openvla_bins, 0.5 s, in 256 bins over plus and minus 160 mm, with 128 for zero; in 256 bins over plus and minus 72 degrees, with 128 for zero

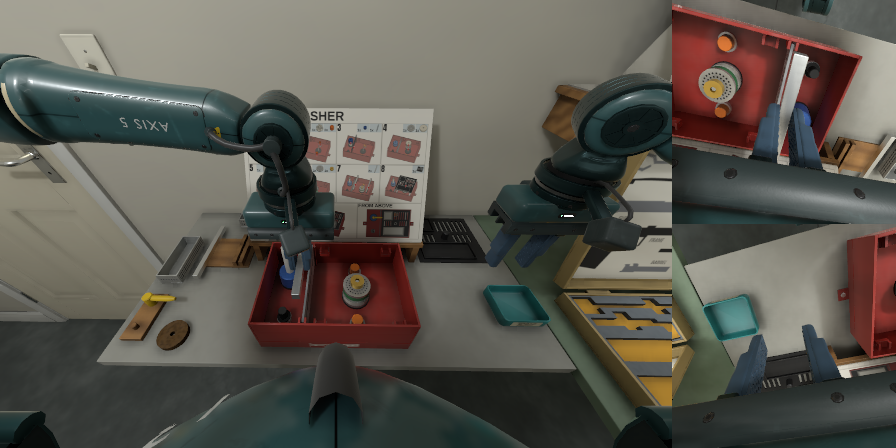R 270 53 352, 1 74 67, -100 -1 2, 37. L -58 60 366, 0 74 67, -100 -1 0, 11. Base. Head 0 42. Camera 478, 0 -74 -67

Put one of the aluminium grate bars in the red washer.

128 128 128 128 128 128 86 148 162 157 128 128 128 0 128 128 128 128 128
